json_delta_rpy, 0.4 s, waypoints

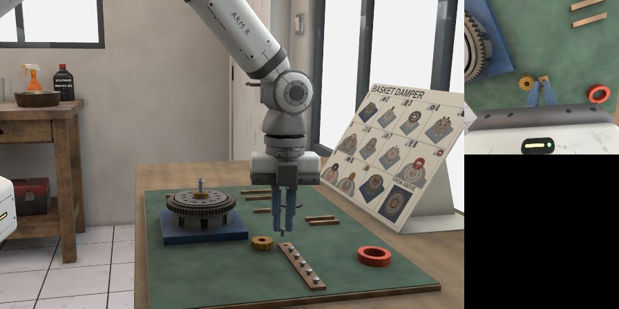R 624 162 877, 0 0 -100, 100 0 0, 10. Base. Camera 522 -593 1155, 2 98 -21, 100 -2 0

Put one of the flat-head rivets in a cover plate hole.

{"arm": {"position": {"x": -30.0, "y": 12.9, "z": 30.4}, "rotation": {"roll": 0.0, "pitch": 0.2, "yaw": -7.4}, "grip": 0.00}, "base": {"forward": 0.2, "left": 0.0, "turn_left": 0.0}}
